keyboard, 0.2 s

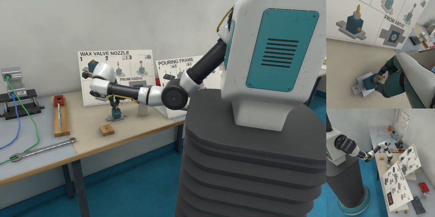R -205 487 927, 0 100 0, 31 -1 95, 7, tips 16 32 124, 16 62 125, 6 45 63, -10 43 56, -22 42 51. Base. Camera 1382, 2 47 88, 100 -5 0

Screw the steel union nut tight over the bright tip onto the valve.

> q18 z3 thumb 0 -6 1 index -1 7 1
